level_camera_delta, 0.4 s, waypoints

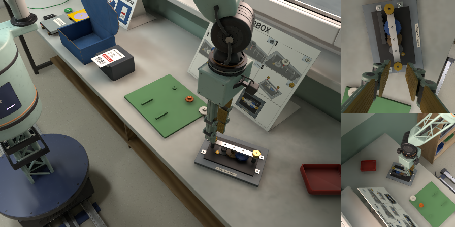R 132 654 559, 0 100 0, -66 0 -75, 37. Camera 757, 0 72 69, 100 0 0

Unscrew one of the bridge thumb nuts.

R499520501500514500500
